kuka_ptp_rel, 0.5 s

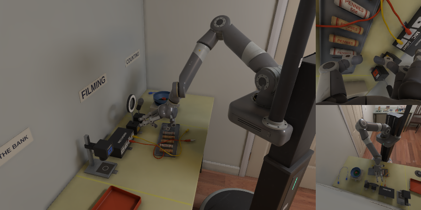R joints 12 60 50 123 73 -37 -109, 500 307 69, 28 28 -92, 40 84 38, 28, tips 0 -27 158, 30 125 157, 0 24 160, -30 119 162. Torso joints 855. Base. Camera -378 960 834, 70 -52 -49, -60 -80 -1

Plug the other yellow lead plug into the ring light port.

PTP_REL {A1 -2.63, A2 -3.94, A3 -1.79, A4 2.61, A5 16.47, A6 -11.21, A7 28.05}
SET_ring({ring_x 0.0, ring_y -1.3, ring_z 1.3})
